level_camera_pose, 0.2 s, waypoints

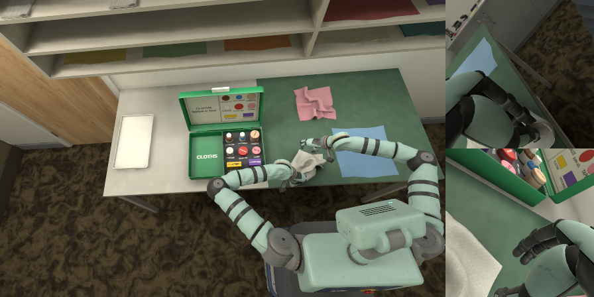R 355 1138 471, -2 100 1, -86 -2 51, 41, tips 12 13 104, 18 66 105, 3 66 105. L 280 1151 302, 0 100 0, -100 0 -3, 0, tips 13 -26 104, 17 -37 104, 3 -37 105. Base. Camera 1209, -7 92 39, 100 7 0
R589785368498600501414498551041t500500500i500500500m500500500 L570788326500600500400500497000t500500500i500500500m500500500 B500500500

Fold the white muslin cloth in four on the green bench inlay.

R585793366498600502414498551041i500499500m500499500 L570788326500600500400500498000t503470487i497517491m501508495
